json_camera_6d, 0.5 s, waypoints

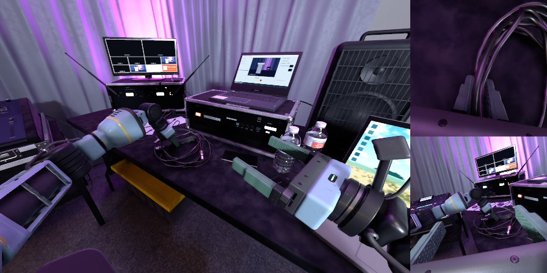R 103 31 278, -64 -43 64, 77 -30 56, 110. L -148 35 728, 34 64 69, 65 37 -67, 18. Head 34 28. Camera 395, 0 -88 -48
{"right": {"position": [0.103, 0.031, 0.278], "rotation": [0.048, -0.849, -0.526, 0.769, -0.304, 0.562], "gripper": 0.110}, "left": {"position": [-0.148, 0.035, 0.728], "rotation": [0.681, -0.674, 0.287, 0.646, 0.368, -0.668], "gripper": 0.018}, "head": [0.599, 0.497]}

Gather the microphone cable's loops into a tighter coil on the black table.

{"right": {"position": [0.103, 0.031, 0.278], "rotation": [0.048, -0.849, -0.526, 0.769, -0.304, 0.562], "gripper": 0.110}, "left": {"position": [-0.153, 0.039, 0.721], "rotation": [0.747, -0.631, 0.208, 0.545, 0.403, -0.735], "gripper": 0.015}, "head": [0.596, 0.497]}
